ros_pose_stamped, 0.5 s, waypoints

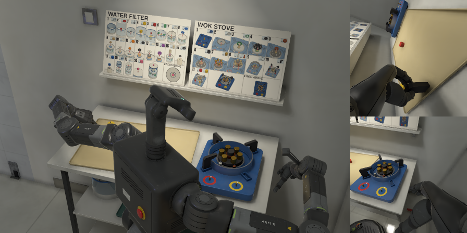R 477 -136 201, -35 36 -87, 83 55 -11, 96, tips 15 -12 123, 21 106 124, 4 106 125, -13 107 122, -28 104 102. L 86 794 69, 34 33 -88, -70 72 0, 9, tips 15 -35 124, 23 -59 125, 6 -59 125, -10 -41 57, -22 -41 51. Base. Camera -543 -887 1309, 48 68 -56, 82 -57 0
right_pose: {position: {x: 0.4765, y: -0.1358, z: 0.2008}, orientation: {x: -0.468, y: -0.845, z: -0.072, w: 0.249}}
right_gripper: {position: 0.0960}
right_thumb: {thumb_x: 0.0150, thumb_y: -0.0120, thumb_z: 0.1231}
right_index: {index_x: 0.0211, index_y: 0.1056, index_z: 0.1242}
right_middle: {middle_x: 0.0040, middle_y: 0.1063, middle_z: 0.1253}
right_ring: {ring_x: -0.0125, ring_y: 0.1067, ring_z: 0.1216}
right_little: {little_x: -0.0281, little_y: 0.1044, little_z: 0.1022}
left_pose: {position: {x: 0.0860, y: 0.7938, z: 0.0691}, orientation: {x: -0.365, y: 0.899, z: 0.091, w: 0.223}}
left_gripper: {position: 0.0088}
left_thumb: {thumb_x: 0.0151, thumb_y: -0.0352, thumb_z: 0.1240}
left_index: {index_x: 0.0235, index_y: -0.0591, index_z: 0.1254}
left_middle: {middle_x: 0.0060, middle_y: -0.0588, middle_z: 0.1250}
left_ring: {ring_x: -0.0098, ring_y: -0.0413, ring_z: 0.0567}
left_little: {little_x: -0.0218, little_y: -0.0412, little_z: 0.0514}
base: {forward: 0.0000, left: 0.0000, turn_left: 0.000}

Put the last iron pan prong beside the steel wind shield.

right_pose: {position: {x: 0.4769, y: -0.1360, z: 0.2007}, orientation: {x: -0.469, y: -0.844, z: -0.071, w: 0.250}}
left_pose: {position: {x: 0.0859, y: 0.7931, z: 0.0840}, orientation: {x: -0.370, y: 0.897, z: 0.090, w: 0.224}}
left_gripper: {position: 0.0000}
left_thumb: {thumb_x: 0.0170, thumb_y: -0.0530, thumb_z: 0.1175}
left_index: {index_x: 0.0223, index_y: -0.0496, index_z: 0.1212}
left_middle: {middle_x: 0.0052, middle_y: -0.0495, middle_z: 0.1209}
left_ring: {ring_x: -0.0108, ring_y: -0.0434, ring_z: 0.0553}
left_little: {little_x: -0.0215, little_y: -0.0415, little_z: 0.0506}
